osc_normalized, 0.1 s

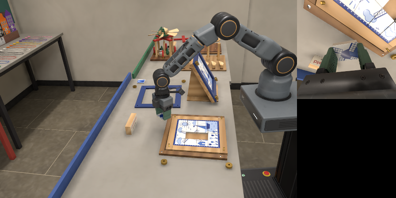R 588 48 95, 1 0 -100, -54 84 -1, 49. Base. Camera 603 1074 775, 4 -87 -50, -100 0 -9

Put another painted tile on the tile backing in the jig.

[-0.156, 0.105, -0.008, -0.002, 0.002, 0.231, 0.09, 0.000, 0.000, 0.000]
